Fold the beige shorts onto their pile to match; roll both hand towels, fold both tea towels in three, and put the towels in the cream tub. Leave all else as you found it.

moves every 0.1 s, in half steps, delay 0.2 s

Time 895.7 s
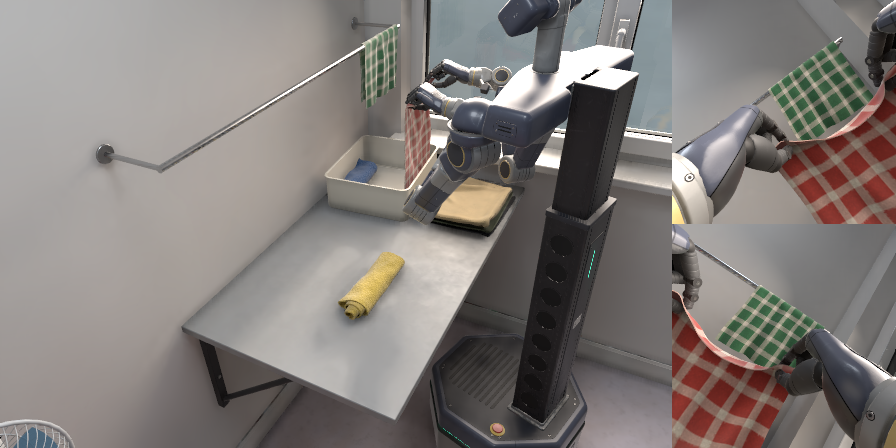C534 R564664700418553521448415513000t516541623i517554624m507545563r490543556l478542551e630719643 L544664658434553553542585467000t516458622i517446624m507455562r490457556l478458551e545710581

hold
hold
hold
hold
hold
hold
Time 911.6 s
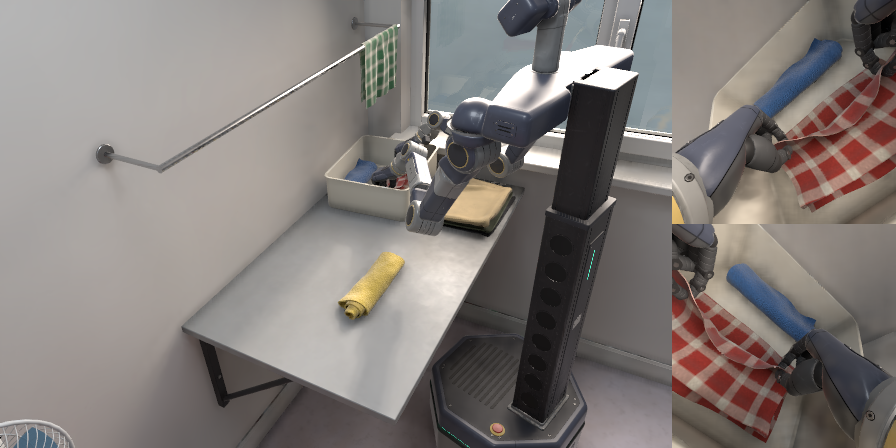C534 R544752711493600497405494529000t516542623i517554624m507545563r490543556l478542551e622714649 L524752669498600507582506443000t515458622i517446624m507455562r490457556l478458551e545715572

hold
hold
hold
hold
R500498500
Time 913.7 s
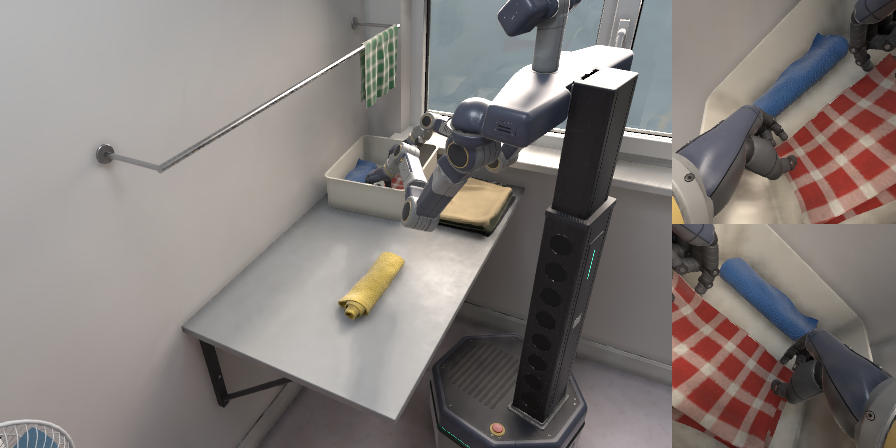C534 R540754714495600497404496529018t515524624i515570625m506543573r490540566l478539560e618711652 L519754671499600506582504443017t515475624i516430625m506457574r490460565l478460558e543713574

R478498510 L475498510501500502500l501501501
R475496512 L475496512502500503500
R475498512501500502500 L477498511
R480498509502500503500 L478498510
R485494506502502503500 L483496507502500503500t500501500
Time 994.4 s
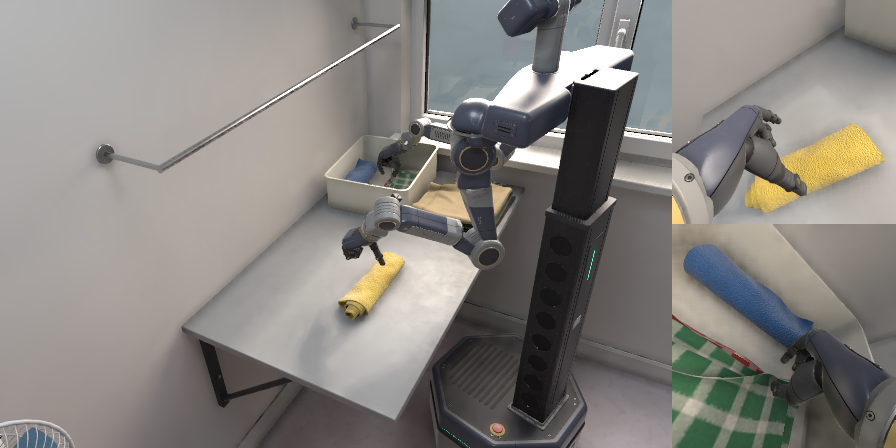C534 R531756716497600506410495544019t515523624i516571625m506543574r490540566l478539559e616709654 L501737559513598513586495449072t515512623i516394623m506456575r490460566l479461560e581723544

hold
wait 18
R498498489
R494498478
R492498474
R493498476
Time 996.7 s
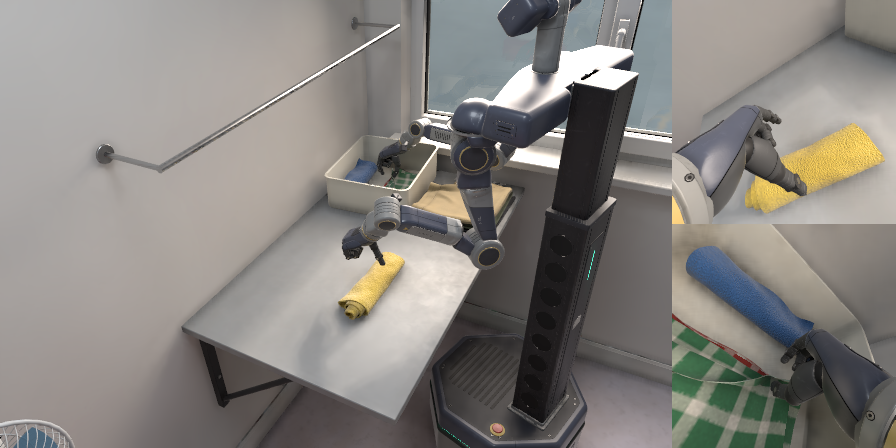C534 R531756715497600505410495544019t515523624i516571625m506543574r490540566l478539559e617709654 L501737559513598513586495449072t515512623i516394623m506456575r490460566l479461560e581723544

R495498475
R494500473
R492498474
R493498476
R498498485
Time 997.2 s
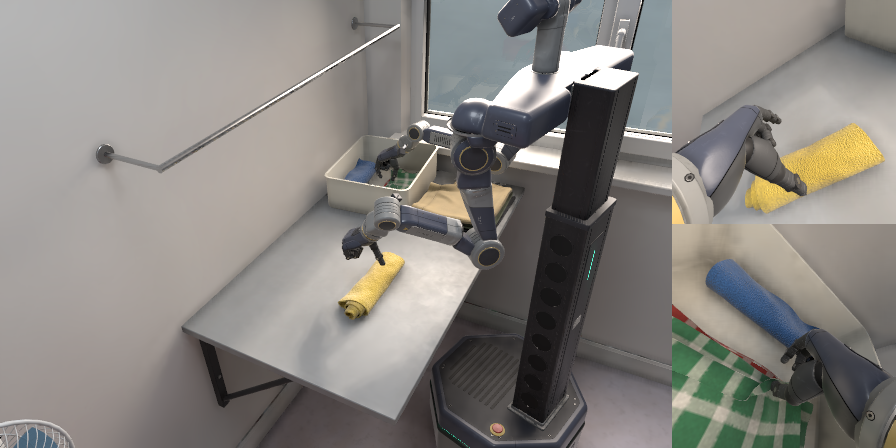C534 R528756708497600506410495543019t515523624i516571625m506543574r490540566l478539559e617711651 L501737559513598513586495449072t515512623i516394623m506456575r490460566l479461560e581723544

hold
hold
hold
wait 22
R505498509
R508498518
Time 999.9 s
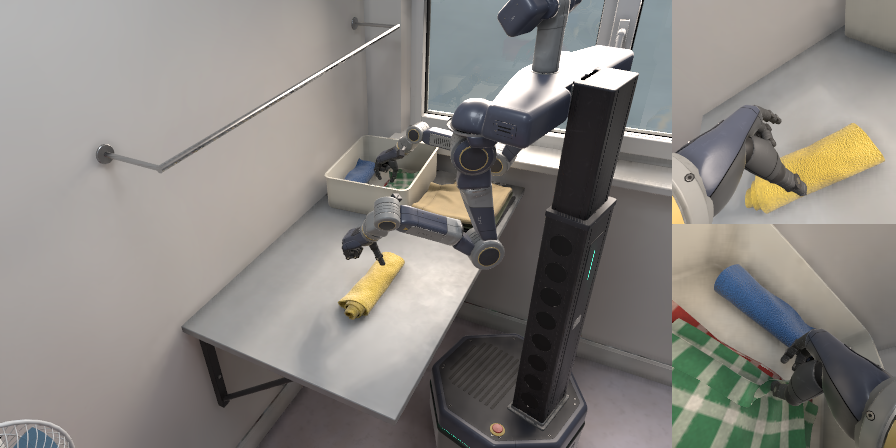C534 R528756705497600506410495544019t515523624i516571625m506543574r490540566l478539559e617712649 L501737559513598513586495449072t515512623i516394623m506456575r490460566l479461560e581723544

R510498522
R511500523
R511500523
R510498522
R509496520
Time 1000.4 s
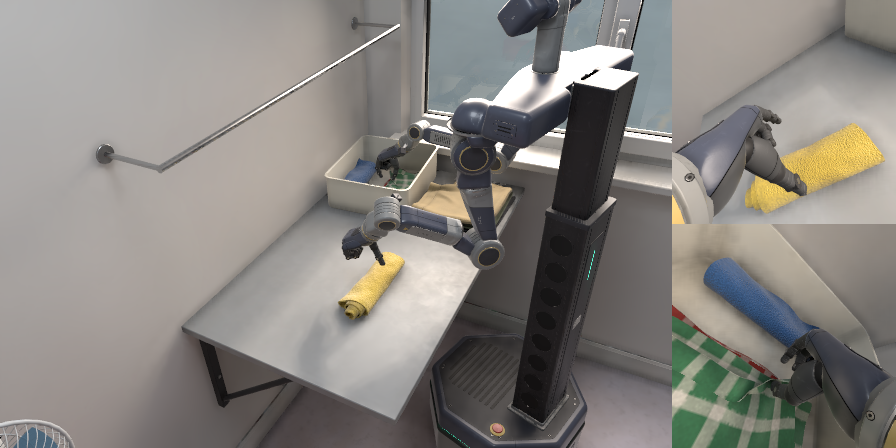C534 R529756710497600506410495544019t515523624i516571625m506543574r490540566l478539559e617711652 L501737559513598513586495449072t515512623i516394623m506456575r490460566l479461560e581723544

R509498520
R507500512
hold
R502498499
hold
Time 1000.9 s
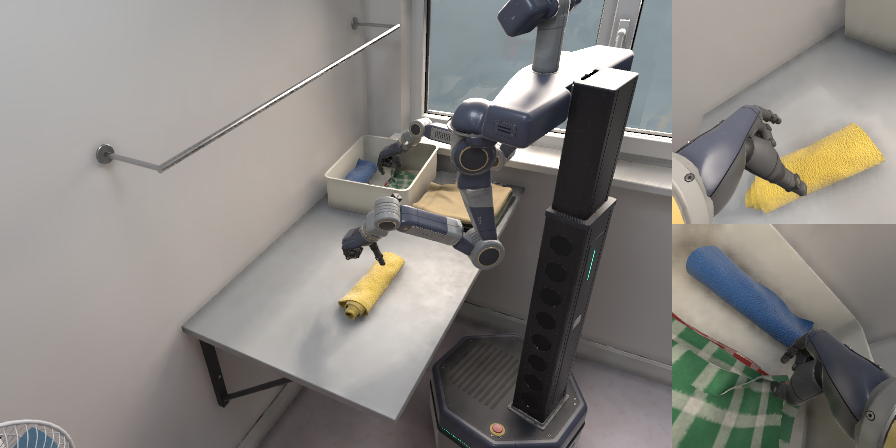C534 R531756716497600505410495543019t515523624i516571625m506543574r490540566l478539559e617710654 L501737559513598513586495449072t515512623i516394623m506456575r490460566l479461560e581723544

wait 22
R502494496t500501500i499499500
R504490495t500503500i500498500m500500499
R507490496t501507499i501494499m500500497r500500498l501500498
R507492496t500504500i500496500m500501500r500500501l501500500
R507496496t500503500i500497500m500500501r500500501
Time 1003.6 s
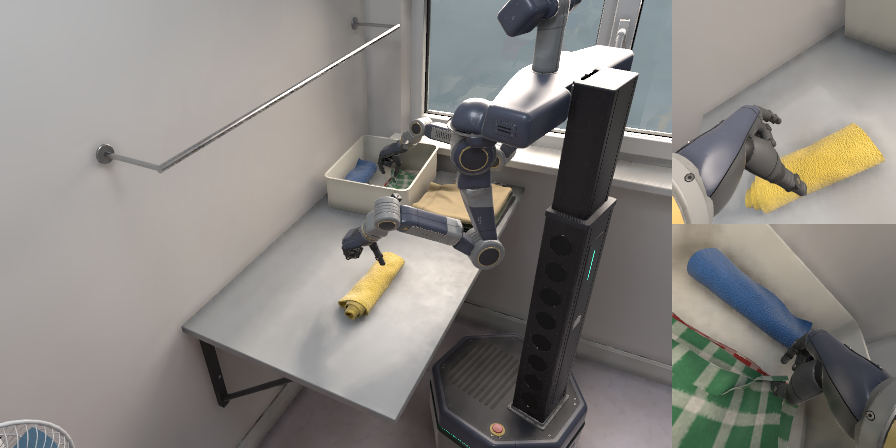C534 R532755715497600506410495544017t515524624i515570625m506543574r490540566l478539559e617710654 L501737559513598513586495449072t515512623i516394623m506456575r490460566l479461560e581723544

R507498496t499502501i499498501
R507498496i500497500
R507498496t500503500i500496500
R507498496t500505500i500495500
R507498496t500505500i500495500
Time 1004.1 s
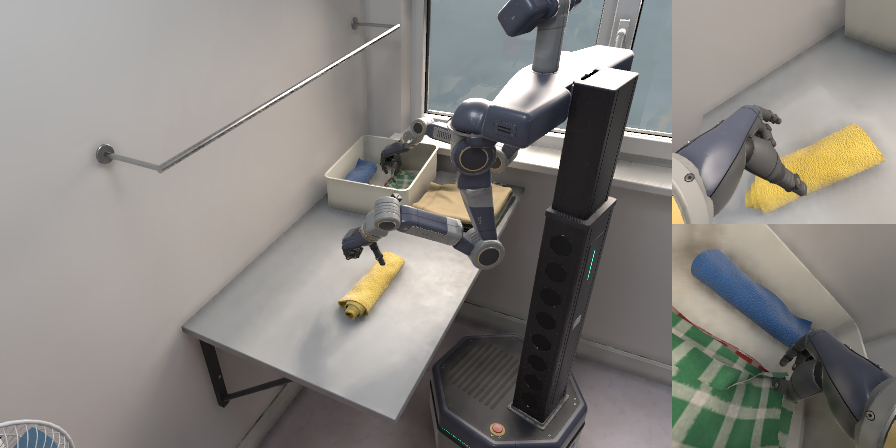C534 R533754714497600506410495544009t515529625i515564625m506543574r490540566l479539559e618711653 L501737559513598513586495449072t515512623i516394623m506456575r490460566l479461560e581723544

R507498496t500504500i500495500
Rt500504500i501495500
Rt500505500i501495500
Ri501495500
R502498499t500505500i501495500
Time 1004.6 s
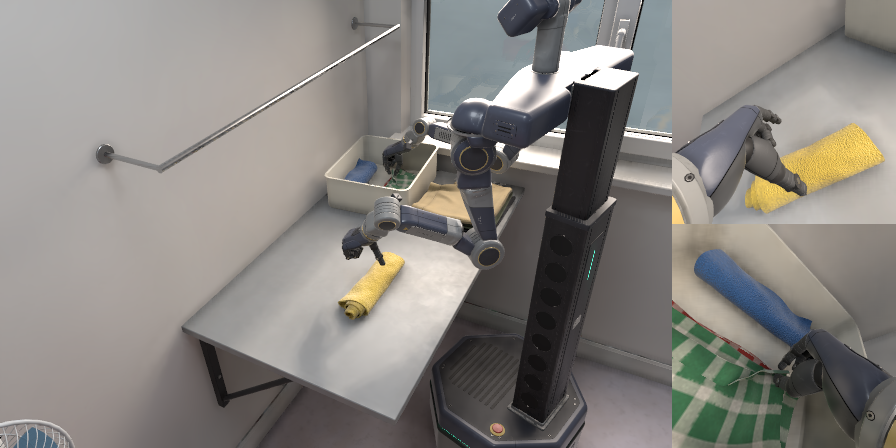C534 R534754714497600506410495544000t515536624i516557626m506543574r490540566l479539559e619712652 L501737559513598513586495449072t515512623i516394623m506456575r490460566l479461560e581723544

Rt500505500i501495499
Rt500506500i501494499
Rt500508499i501493498
Rt500505498i500495498
Rt501510497i501490497m500500498r500500498l500500499
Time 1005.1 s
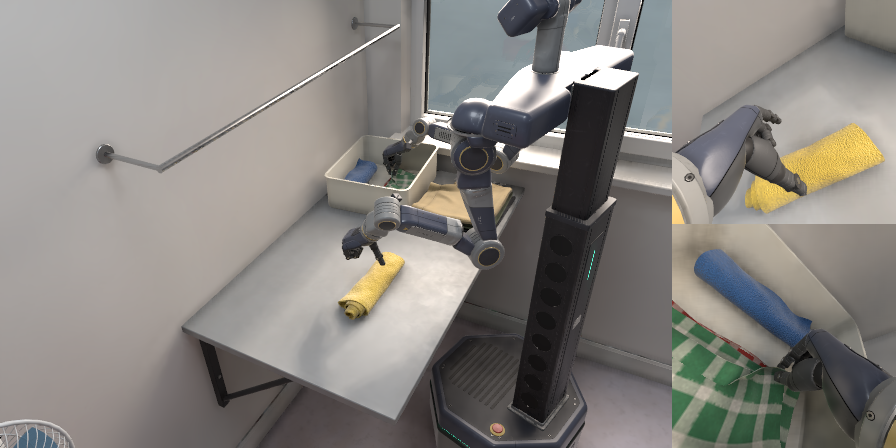C534 R534754714497600506410495544000t515539626i517554626m506543574r490540566l479539559e619712652 L501737559513598513586495449072t515512623i516394623m506456575r490460566l479461560e581723544

Rt501513495i502487495m500500497r500500497l500500497
Ri502487496m500500497
Rm500500497r500500497l501500497
Rt501513496m500500497r500500497
Rm500500497r500500497l501501498
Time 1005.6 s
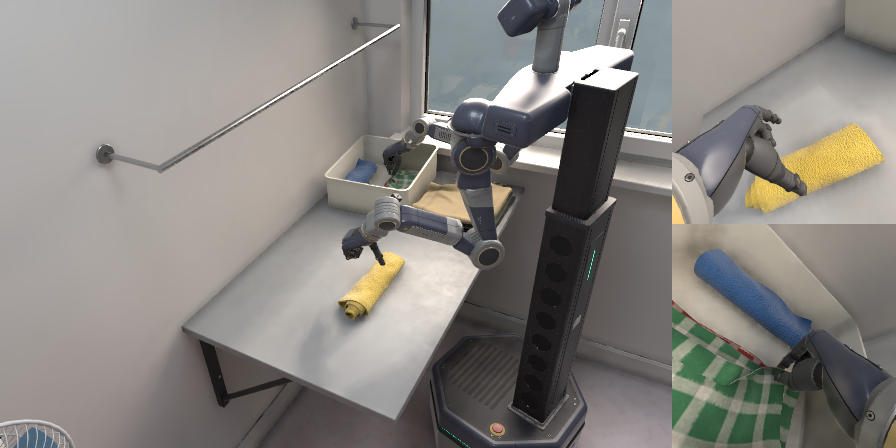C534 R534754714497600506410495544000t515540625i517554626m506543571r490540563l479539557e619712652 L501737559513598513586495449072t515512623i516394623m506456575r490460566l479461560e581723544

Rm500500497r500500497l500500498
Rm500500497l500500498
Rm500500497r500501497l500500498
Rm500500497l500501498
hold
Rm500501498r499501499l500501499
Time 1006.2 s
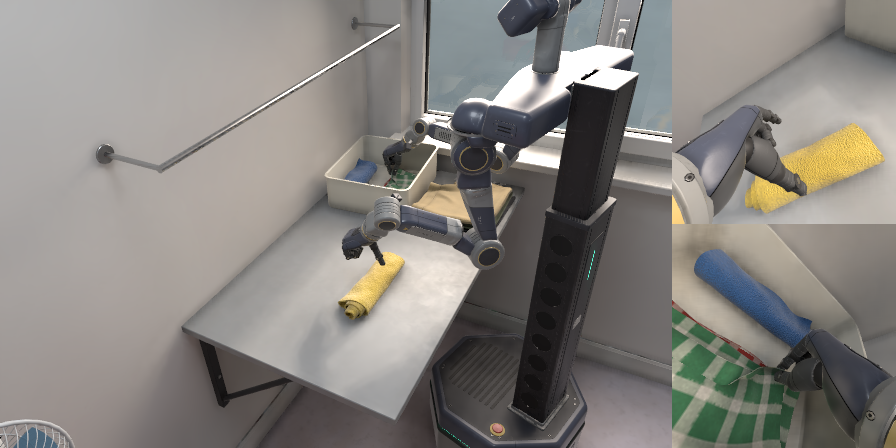C534 R534754714497600506410495544000t515539625i517553626m506544566r491540559l479540553e619712652 L501737559513598513586495449072t515512623i516394623m506456575r490460566l479461560e581723544

Rr499501499l500501499
Rm500501499
Rr500501499
Rr500502499
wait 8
R505496504503500501500
R507492508506500499500
R508490509507500496500
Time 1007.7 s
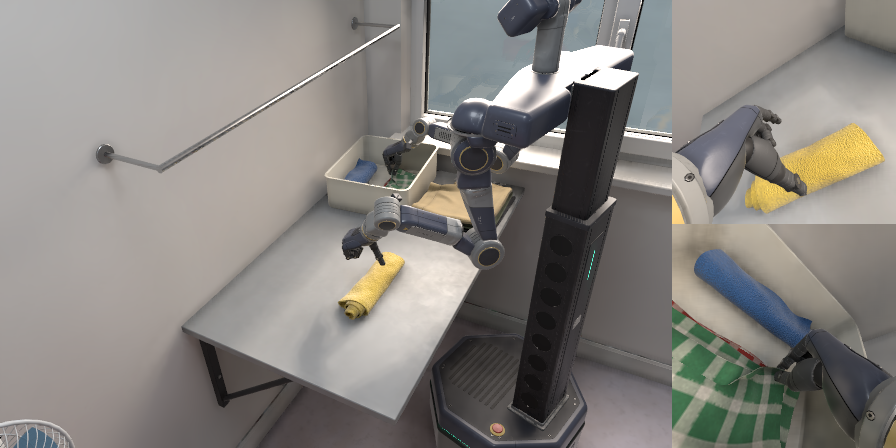C534 R534754714497600506410495543000t515539625i517553626m506545563r490543556l478541551e619712652 L501737559513598513586495449072t515512623i516394623m506456575r490460566l479461560e581723544

R508492509507500496500
R508492509505500497500
R508492509505500497500
R508490509508500498500
R508490509508500498500
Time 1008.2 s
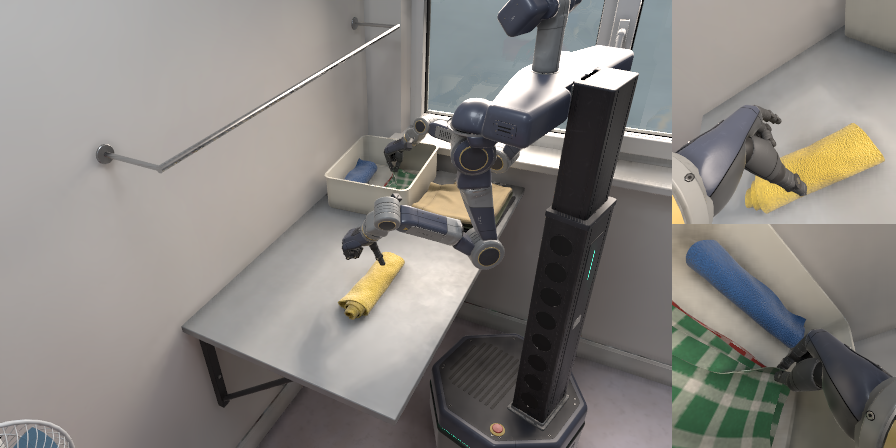C534 R536752717500599511410495543000t515539625i517553626m506545563r490543556l478541551e620712652 L501737559513598513586495449072t515512623i516394623m506456575r490460566l479461560e581723544

R508492509507500496500
R507492508507500496500
R505494504
hold
hold
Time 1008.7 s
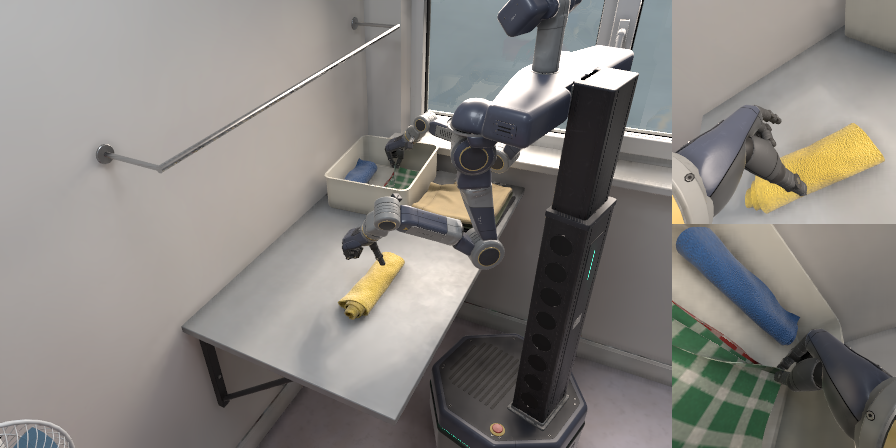C534 R538750720503598518410495543000t515539625i517553626m506545563r490543556l478541551e620712653 L501737559513598513586495449072t515512623i516394623m506456575r490460566l479461560e581723544

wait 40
R502498499498498501500 L487492517502498503500t500498501i500502501
R502498499497496502500 L473486537505496504500t500497501i500503501
R503498501497494502500 L472484547507494505500t500497501
R502498499497494502500 L477482552509494504500t500496501i500504501
R503496498497494502500 L481482555509496504500t500495501i500506502m500500499r500500499
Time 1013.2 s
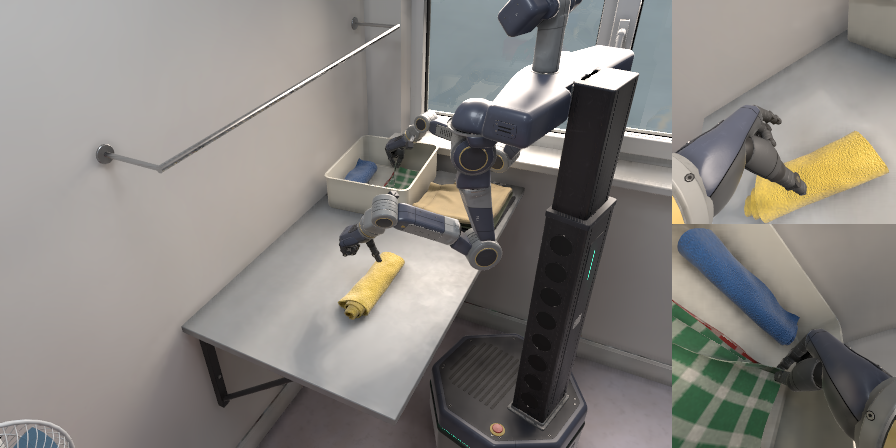C534 R538750720502599517409495542000t515539625i517553626m506545563r490543556l478541551e620711653 L498736563512598515587497450070t515511624i516396624m506456575r490460566l479461560e579724544

R503496498496494500500 L484482556508496507500i500504501
R502496499496494500500 L487482558508494507500t500497501i500506501
R502496499497496502500 L489480562507494505500t500498500i499500500
R503498498497496502500 L494478566506500506500t500497499i500497498
R503498498497494502500 L498474573503504505500t500499499i500496498r500500501
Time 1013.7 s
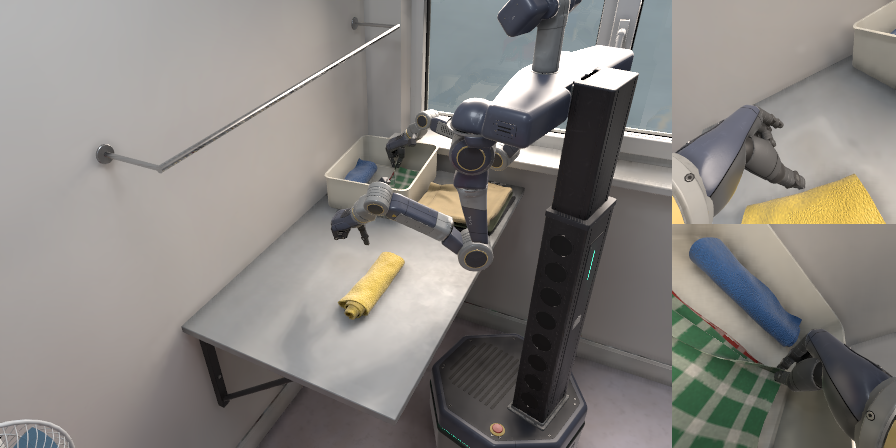C534 R538749720500599513407496536000t515539625i517553626m506545563r490543556l478541551e620711655 L492731579506597523589505455059t515505625i516405627m506456574r490460566l479461560e575724544

R502498499497494502500 L500472581502504503500t500498499i500500499
R502498499496494500500 L505472588504506502500t500495500i500504500
R502498499496494500500 L510470593505506504500i500505500
R502496499497494502500 L515470598503506505500t500494500
R503496498497494502500 L521474596502506503500i500504500
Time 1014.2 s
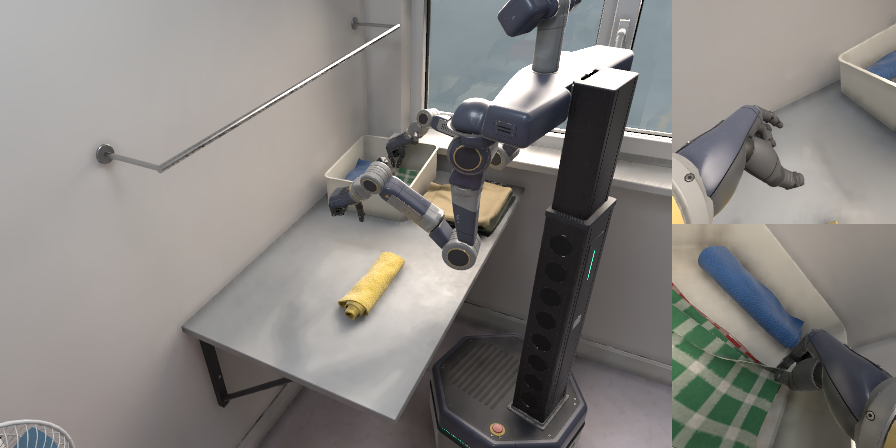C534 R538749720499600509405496532000t515539625i517553626m506545563r490543556l478541551e620710656 L491725601504597526588510453055t516500624i515405626m506456574r490460566l479461560e566724547

R503496498497496502500 L525476594502504503500i500502500r500500499
R502498499498498501500 L532482590503504505500t500493500i500508500m500500499r500500498l500500499
L537488585503506505500t500496500i500504500m500500501r499500500l501500500
L543494582501508502500i500504500m500500501r500500501
L547498581498510501500t500496500i500503500m499500500r500500501
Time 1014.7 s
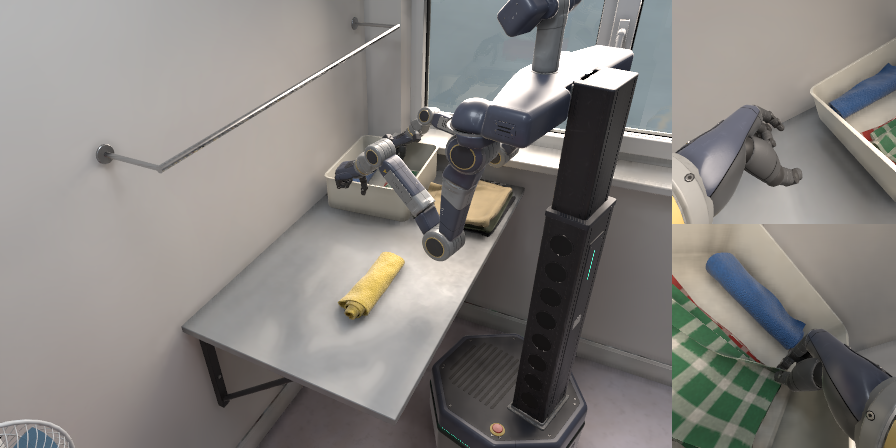C534 R539749719497600506404495528000t515539625i517553626m506545563r490543556l478541551e620709657 L496718628501596527585514449045t516493624i515412626m506456574r490460566l479461559e556723555

L552502586497510502500t499498500m499500500
L554502589496508500500t500496500i500504500m500500499r500500499e475482545
L553504587496508500500t500499500m501500500r500499500e475478549
L551504584496510500500t500497500i500504500r500500499
L547506577497510502500i500502500r500500501
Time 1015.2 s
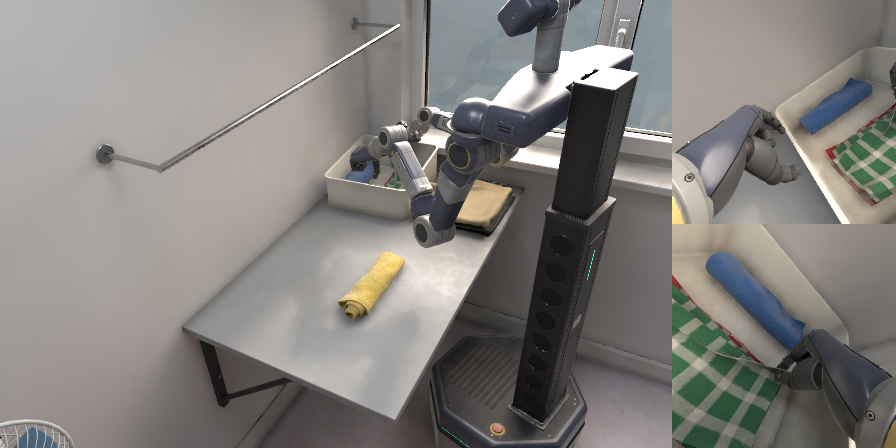C534 R539749720497600506404495528000t515539625i517553626m506545563r490543556l478541551e620709657 L509718653502597525580513441036t515488624i515418626m506456574r490460566l479461560e551719565

L541506566497510502500t500496500i500504500r500500499
L532506551497510499500t500498500i500501500r500500501
L523508535497508499500t500496500i500505500r500500499
L515514521497506499500t499500500i499500500r500500501
L510520510t500501500
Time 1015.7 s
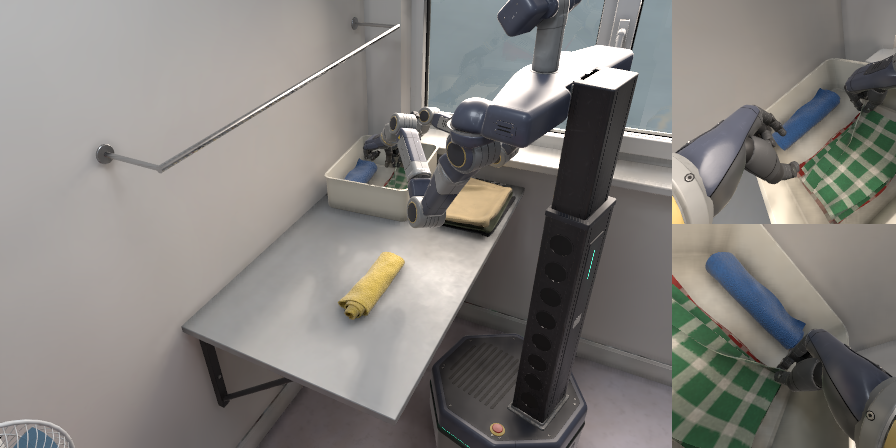C534 R539749720497600506404495528000t515539625i517553626m506545563r490543556l478541551e620709657 L521720673504598520574511434030t515484624i516423626m507456574r490460566l479461560e548713578

L507528505499500498500i500498500
L507538505
L507548505499500498500
L510554501
L509560499499500498500r500500499
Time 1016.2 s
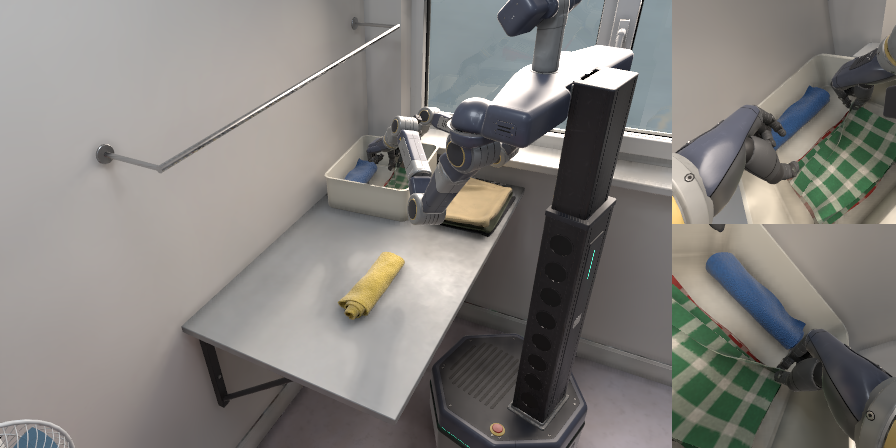C534 R539749720497600506404495528000t515539625i517553626m506545563r490543556l478541551e620709657 L524727677505598518572509432030t515484624i515423626m507456574r490460567l479461560e549713579

L508566498
L508568498499502498500
L509566495
L505540497499500498500
L502512496
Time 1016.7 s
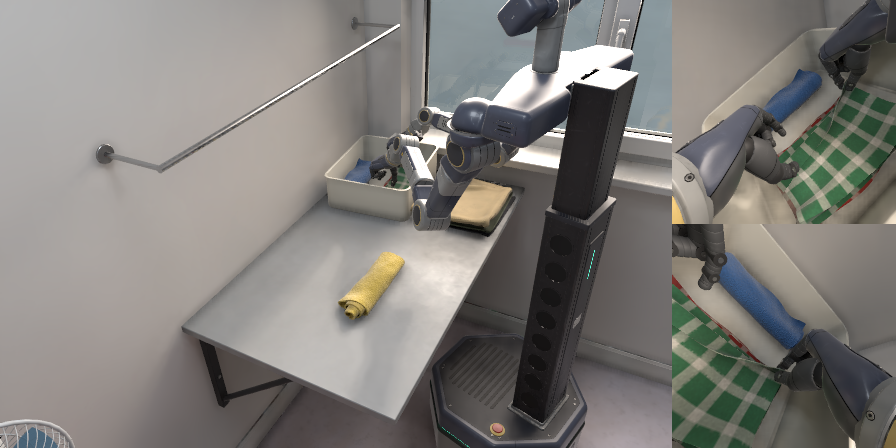C534 R539749720497600506404495528000t515539625i517553626m506545563r490543556l478541551e620709657 L526745678507598516572506431030t515484624i515423626m507456574r490460566l479461560e551716575

hold
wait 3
R501498497
R500498496
hold
hold
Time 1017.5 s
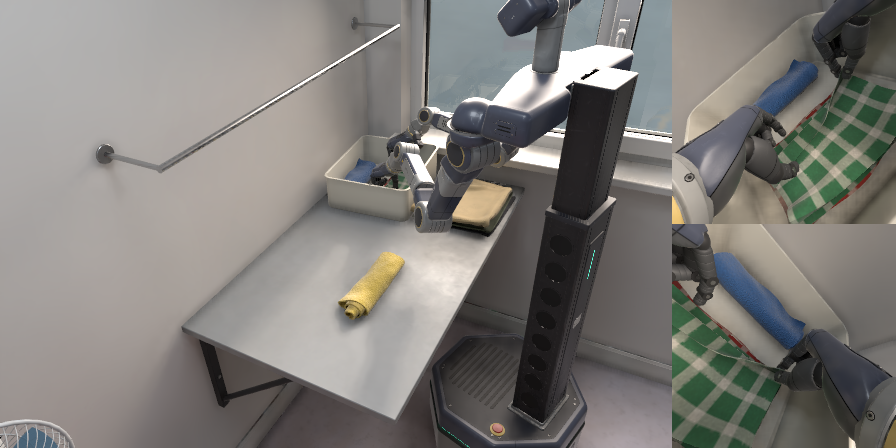C534 R539749720497600506404495528000t515539625i517553626m506545563r490543556l478541551e620709657 L527750677508599515572505431030t515484624i515423626m507456574r490460566l479461560e552716574

hold
L497510499504500502500t500503500i500497500
L496518500505500504500t500504500i500496500
L496520500505498504500t500505500i500494500
L494518501505498504500t500503500i500497500
L495514499505500504500t500505500i500495500
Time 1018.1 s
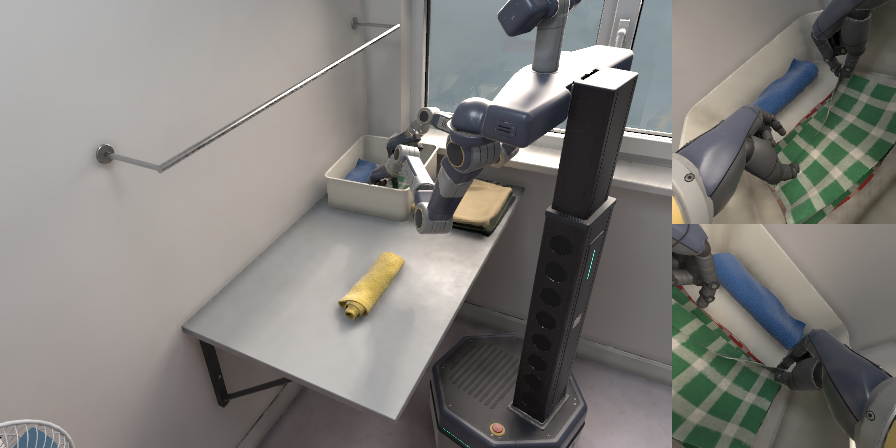C534 R539749719497600506404495528000t515539625i517553626m506545563r490543556l478541551e620709657 L526753678506598517572507431033t515487624i515420626m507456574r490460566l479461560e552717573

L493508500505500504500t500502500i500498500
L493504500
L493500500t500498500i500502500
L492498502500498500500t500495500i500504500l500500499
L492498502t500497500i500502500l499500500
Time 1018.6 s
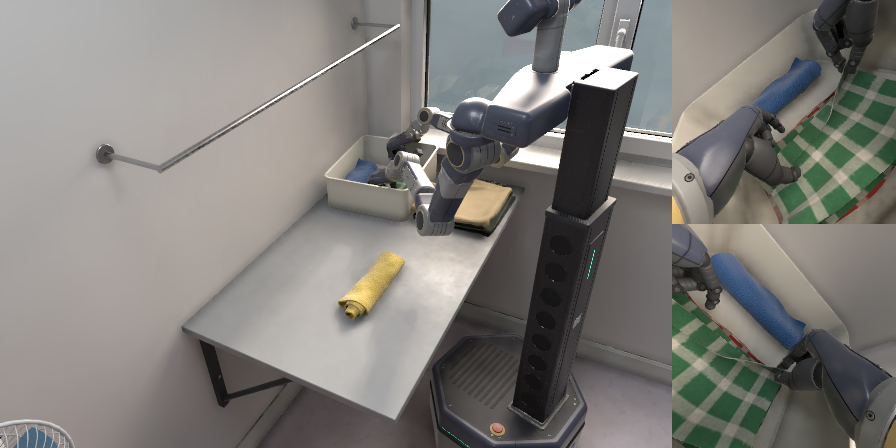C534 R539749719497600506404495528000t515539625i517553626m506545563r490543556l478541551e620709657 L524756678503598520572512432041t515491624i515415626m507456574r490460566l479461560e553717572

L494498501t500497500i500502500
L491498501t500493499i500507499m500500498r500500498l500499499
L491498501t501500500i500501500m499500500r500500501l501500500
L491498501t500495500i500506500m500500499r500500499l501500499
L491498501t500500501i500501500m500500501r500500501l500500501
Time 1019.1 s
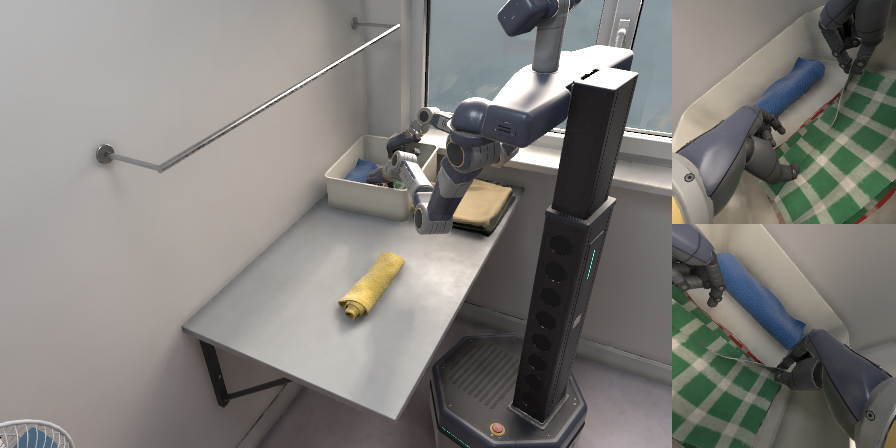C534 R539749719497600506404495528000t515539625i517553626m506545563r490543556l478541551e620709657 L522756679503598520573512432033t515486624i515420625m507456574r490460565l478461559e552717573

L493498500t500495500i500506500l500499500
L496500500t500501500i500499500m500500501l500500501
L499500498t500501500
hold
hold
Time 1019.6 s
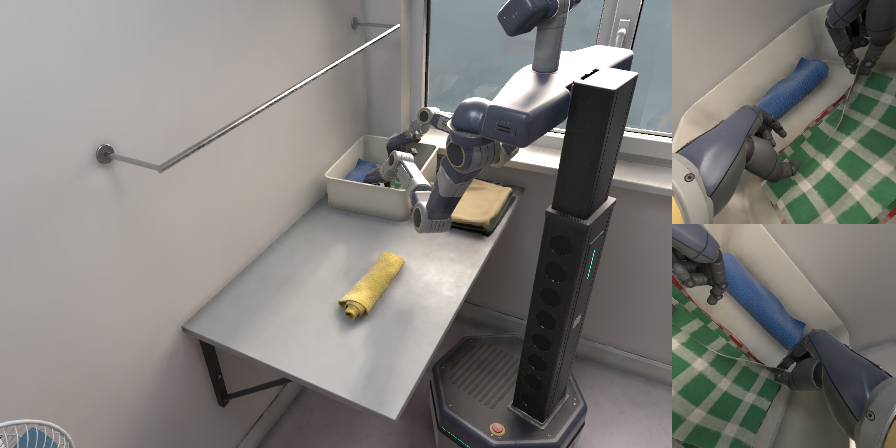C534 R539749719497600506404495528000t515539625i517553626m506545563r490543556l478541551e620709657 L520756680503598520573512432026t515482624i515425625m506457574r490460566l479460559e551716574

R502492496 L504488500503502501500t500502500i500498500
R505488493 L510476501504504500500t500503500i500497500
R505486493 L513476502503504498500
R505486493 L513484502503504498500t500503500i500497500
R505484493 L515490505506506499500
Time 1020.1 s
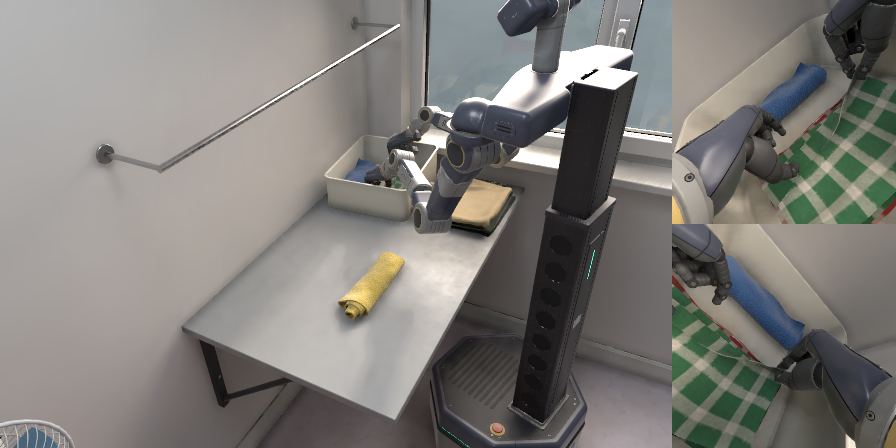C534 R539748719497600506404495528000t515539625i517553626m506545563r490543556l478541551e620709657 L521753681503597522571513431032t515485625i515421625m506456574r490460566l479461560e551716573

R505486493 L515496505506508499500t500503500i500497500
R505486493 L516500507504508500500
R505486493 L517500509506506499500t500504500i500497500
R503486494 L518500511505506497500
R505488493 L519500512505508497500t500503500i500497500
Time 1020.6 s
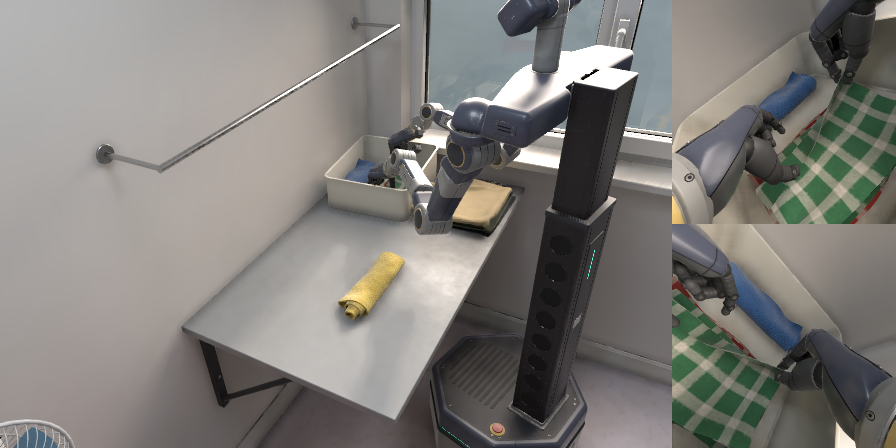C534 R540744717497600506404495528000t515539625i517553626m506545563r490543556l478541551e621710656 L525752683506596526567516428037t515489625i515417625m506456574r490460566l479461560e552717572

R505486493 L520498514506508499500
R503486494 L519498512504506500500
R501490495 L511498507t500501500
hold
L501498497502500499500
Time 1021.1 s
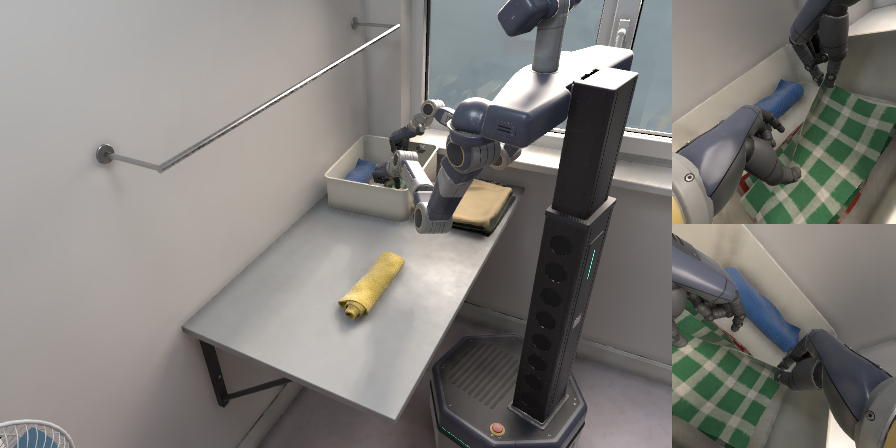C534 R541741716497600506404495528000t515539625i517553626m506545563r490543556l478541551e622711656 L530752687509595530563518424042t515492625i515414625m506456574r490460566l479461560e552717573

hold
L499500498
L499508503
L500518507
L498516508
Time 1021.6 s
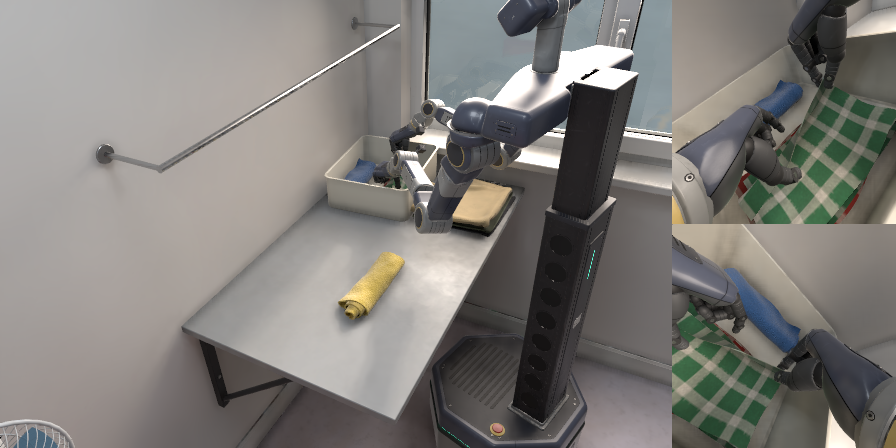C534 R541741716497600506404495528000t515539625i517553626m506545563r490543556l478541551e622711656 L530752687510595530563518424043t515493625i515414625m506456574r490460566l479461560e552717573

L497512506t500498500i500501500
L496506505t500496500i500504500l500500499
L495500503t500498500i500503500l501500500
L494498501t500498500i500503500
L492498502t500493500i500507500m500500498r500500498l500500498
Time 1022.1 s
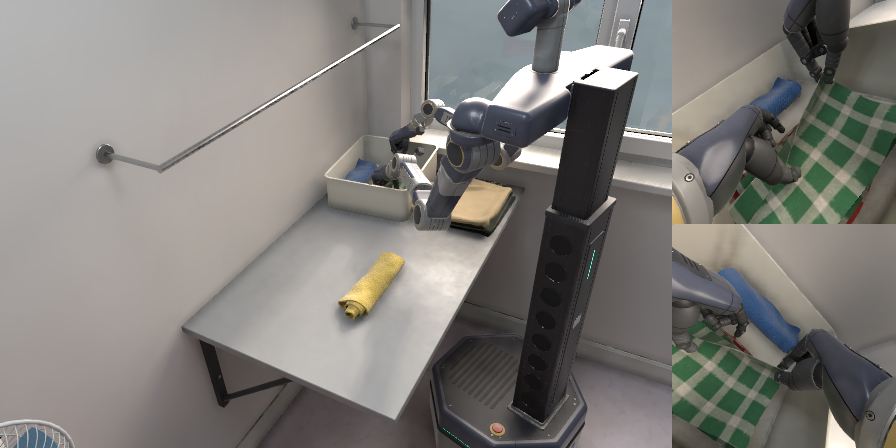C534 R541741716497600506404495528000t515539625i517553626m506545563r490543556l478541551e622710656 L529756690510595530563518424040t515491625i515416625m506456574r490460566l479461559e552715575

L492498502t500501500i500501500m500500501r499500500l499500500
L491498501t500496500i500505500m500500499r500500499l500500499
L489498502t500499500i500500499m500500501r500500501l500500501
L489498502t500497500i500504500
L488498500t501492499i501509499m500500498r500499499l500500499
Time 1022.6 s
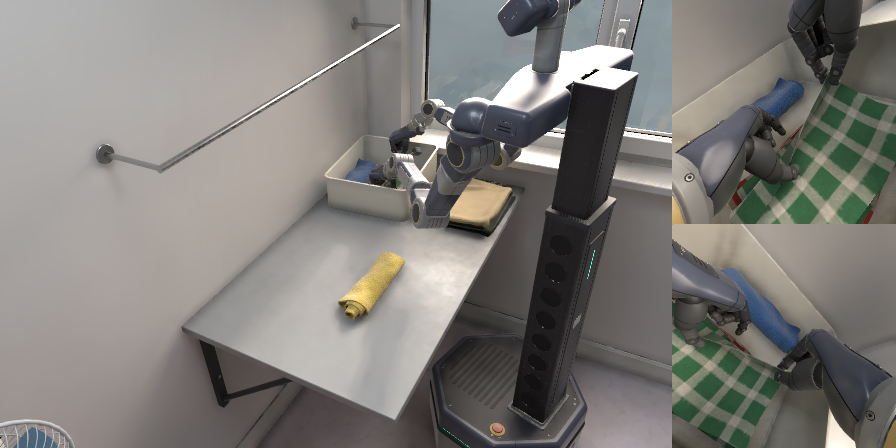C534 R541741716497600506404495528000t515539625i517553626m506545563r490543556l478541551e622710656 L527756691510595530563518424033t515487625i515422625m506456573r490460565l479461559e551715577

L488498500t500499500i500500501m500500501r500500501l500500501
L488498500t500495500i500504500m499500500r499500500l501500500
L489498497t500499500i499498500m500500502r500500501
L494498497t500499500
Li500498500
